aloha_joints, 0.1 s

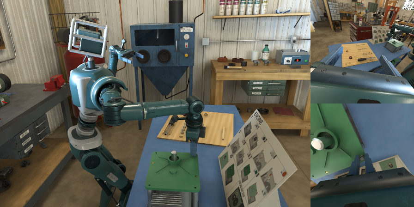R joints 68 110 -70 93 -83 89 -149, 256 -628 135, 1 0 -100, 73 69 1, 16. L joints 47 40 6 132 -81 82 -3, 366 146 390, 41 -88 -24, -91 -39 -12, 110. Torso joints 391. Base. Camera -262 -1282 682, 44 82 -37, 88 -48 -4
[0.828, 0.693, 0.105, 2.299, -1.410, 1.436, -0.046, 1.00, 1.195, 1.918, -1.222, 1.621, -1.446, 1.547, -2.604, 0.14, 0.391, 0.000, 0.000, 0.000]

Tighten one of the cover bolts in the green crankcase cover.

[0.827, 0.693, 0.105, 2.299, -1.409, 1.436, -0.046, 1.00, 1.194, 1.918, -1.222, 1.621, -1.446, 1.547, -2.603, 0.00, 0.391, 0.000, 0.000, 0.000]
